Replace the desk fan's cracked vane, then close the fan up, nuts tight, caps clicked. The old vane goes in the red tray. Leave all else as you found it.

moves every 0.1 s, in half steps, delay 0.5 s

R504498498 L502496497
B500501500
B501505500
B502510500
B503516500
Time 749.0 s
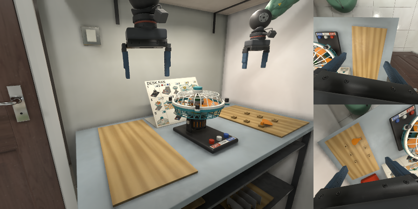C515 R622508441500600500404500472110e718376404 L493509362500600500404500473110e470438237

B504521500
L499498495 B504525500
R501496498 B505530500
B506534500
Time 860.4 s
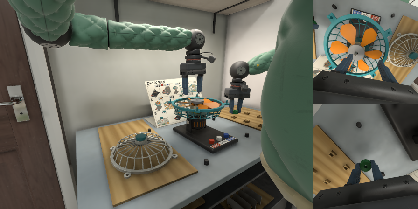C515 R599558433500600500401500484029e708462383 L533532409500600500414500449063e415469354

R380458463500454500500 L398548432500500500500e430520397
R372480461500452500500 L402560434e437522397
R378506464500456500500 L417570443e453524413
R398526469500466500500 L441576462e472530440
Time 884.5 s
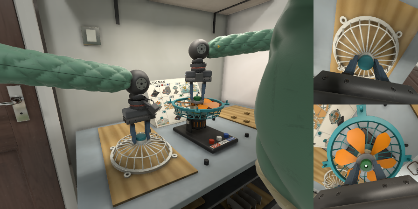C515 R546541417500600499600500509039e670470407 L482569375500600500413500450044e381483307

R501496498502398501500e493490505
R502498497499396502500
R503498499499396502500
R501498498499396502500e488492505
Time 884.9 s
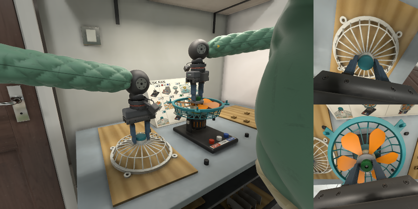C515 R546541417500600499564501576039e670467408 L482569375500600500413500450044e381483307

R501498498500398500500
R501496498502418501500
R502498497500460500500
R504496498500490500500
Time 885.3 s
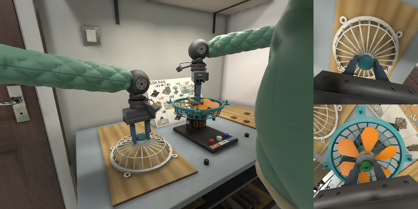C515 R546541417500600499492501600039e670465408 L482569375500600500413500450044e381483307

hold
R501498498500500500477
R501498498
hold
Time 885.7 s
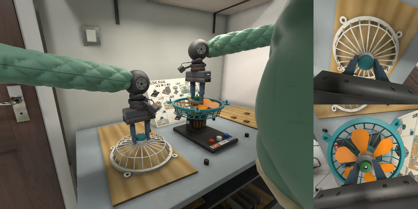C515 R546541417500600500442501581039e669463408 L482569375500600500413500450044e381483307

hold
hold
hold
hold
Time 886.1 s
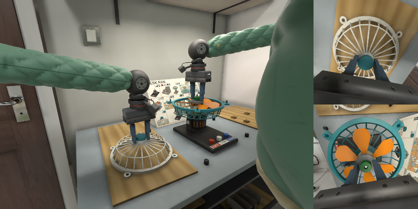C515 R546541417501600499441501580039e669463408 L482569375500600500413500450044e381483307

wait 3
R503496499
hold
hold
R503496499500544500500
R503498499500588500500e492510502
R503498499500604500500
R503498499500606500500
R504496498500604500500
R504496498501608498500e495514501
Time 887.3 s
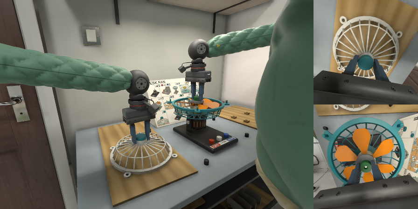C515 R546541417501600499451501587029e669464408 L482569375500600500413500450044e381483307

R502496497501608498500
R503496495499598497500e492514502
R503496495499562497500
hold
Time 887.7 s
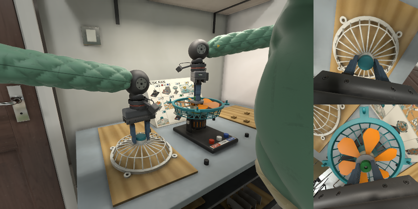C515 R545541418500600499525501597029e670466408 L482569375500600500413500450044e381483307

hold
hold
hold
hold
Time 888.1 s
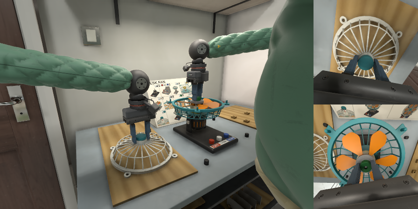C515 R546541418499600499579501561029e671468407 L482569375500600500413500450044e381482307

hold
R501496494499546497500
R501496494499592497500e491510504
R501498494499610497500
R501498494499604497500
R501496494499566497500
hold
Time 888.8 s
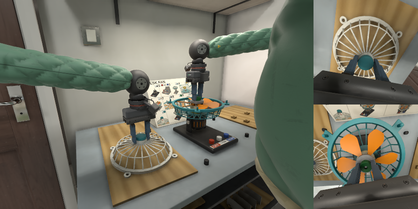C515 R546541418499600499580501559029e671468407 L482569375500600500413500450044e381483307

hold
hold
R500496493497502498500
hold
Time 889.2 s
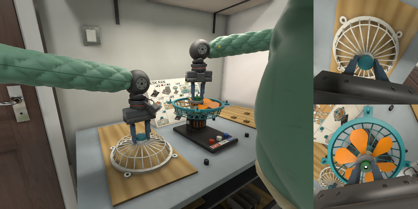C515 R546541418499600500599501486029e672471407 L482569375500600500413500450044e381483307

hold
R500496493497526498500e485504505
R500496493497552498500
R499498495497560498500
R499498495497558498500
R499498495497540498500e488506505
hold
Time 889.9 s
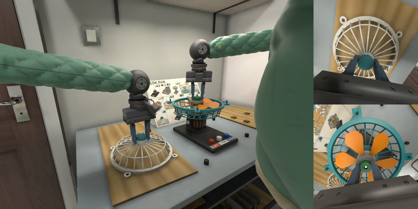C515 R546541418499600500598501480029e672471407 L482569375500600500413500450044e381483307

hold
hold
hold
hold
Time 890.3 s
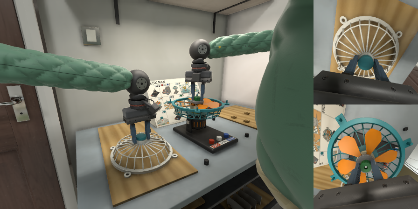C515 R546541418499600501585501447029e671472407 L482569375500600500413500450044e381483307

hold
R499498495499504502515
hold
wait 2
R501488498 L501488498
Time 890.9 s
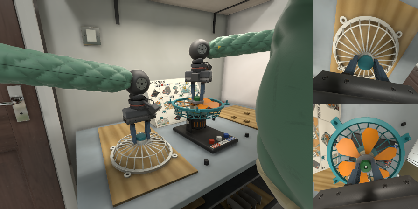C515 R546541418500600500582500442029e671472407 L482569375500600500413500450044e381483307

R501476498 L503476499
R512458495500498500500 L503452499
R531440490500490500500 L504424500
R563436483500480500487 L508398502e499456513
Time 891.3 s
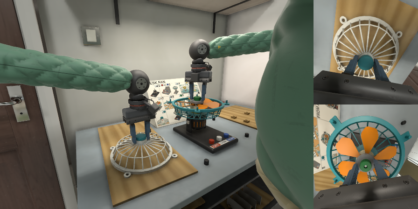C515 R546541417499600499581500441044e671472407 L482569375500600500413500450044e381483307

R600448474500468500500e587470458 L516380505e502450520
R625470468500458500500e607478439 L524370511e510446531
R631498465500456500500e611492428 L534370517e516448541
R625528468500456500500 L542380527e527450557
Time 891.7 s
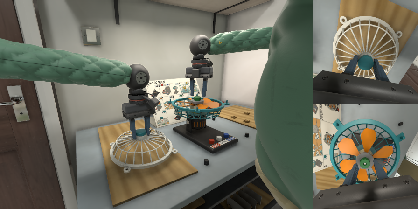C515 R548533417499600499582500443044e674468406 L482560376500600500413501450044e380479306

R618552471500456500500 L553386535
R603574474498456499500e576522428 L567400543
R585592477498456499500e556518442 L581416551
R564608481500458500500e535526460 L590440556500498500500
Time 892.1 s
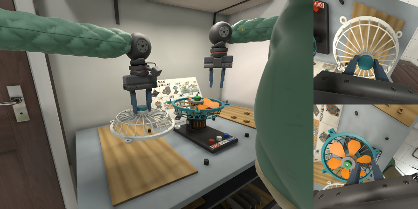C515 R568527412499600500593501464031e691464397 L486538377500600500413500450044e380470309

R547618486503458499500e518534476 L599464561
R529614489503460499500e501534494 L603482566
R514604492500466500500 L603500566
R506582494500476500500 L602518563
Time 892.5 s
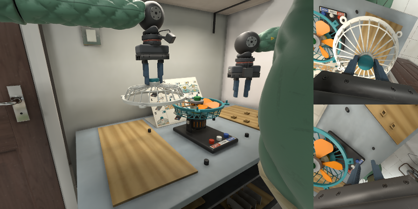C515 R592540406499600499600501496031e713466379 L498515386500600500413500450044e386459322

R500554496500488500500 L602532563
R499526497502496501500 L590542556
R498508496 L577548547
L552544530
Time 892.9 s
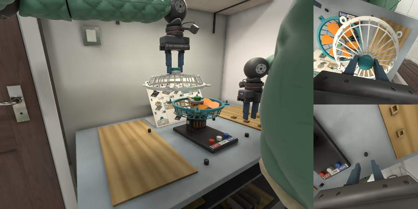C515 R602568404500600499596501529031e718474373 L523509402500600499414499449044e408455349

L526538515e536526521
L504526505e514512508
Le507508504
hold
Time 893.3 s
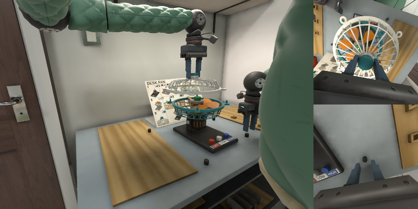C515 R603576404499600499594501535031e717477373 L541516414500600499414499449044e424459361

hold
hold
hold
hold
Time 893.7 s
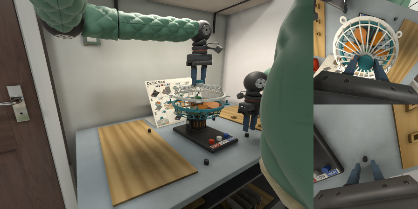C515 R602576404499600500594501535031e717477373 L546524417500600500414500449044e431463366

R495496497 L496498495
hold
hold
L498496496
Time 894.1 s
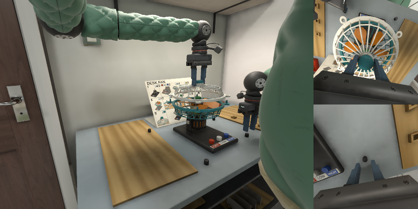C515 R603576404499600500594501535031e717478373 L547524417500600500414500449044e431463366

R499498497
hold
L499496497
hold
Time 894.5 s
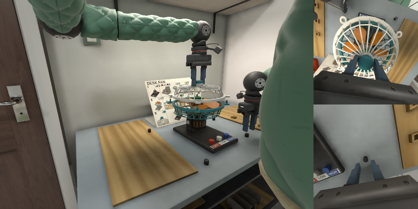C515 R602576404499600500594501535031e717478373 L546524417500600500414500449044e431463366

hold
R498506499e490500510 L499506497
R498516499 L498516499
R499524497 L498518499
R499528497 L498518496
R501522498 L499514497
R499516497 L499512497
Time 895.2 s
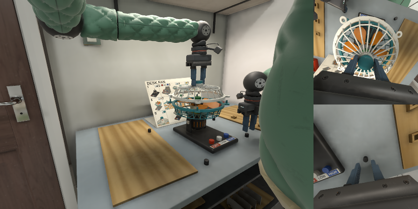C515 R602576404499600500594501535031e717478373 L546524417500600500414500449044e431463366

L499510497
L498510496
R498498499
L499502497
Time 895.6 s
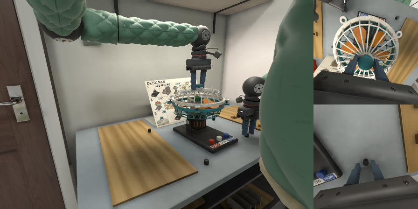C515 R602583404499600499594501535031e715480374 L546529417500600500414500449044e431466365

R499498497501500498468
hold
R498496499500500500500
hold
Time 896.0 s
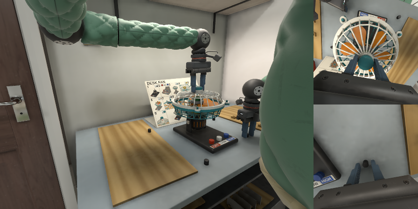C515 R602584404499600500594501535031e715480375 L546531417500600500414500449044e431467365

hold
hold
hold
hold
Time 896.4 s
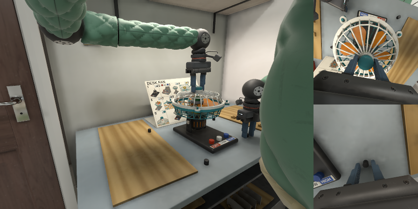C515 R602584404500600500594500535016e715480375 L546531417500600500414500449044e431467365

L499502497500500500518
hold
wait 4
R499490497 L498488496
R499480497500498500500 L499474497
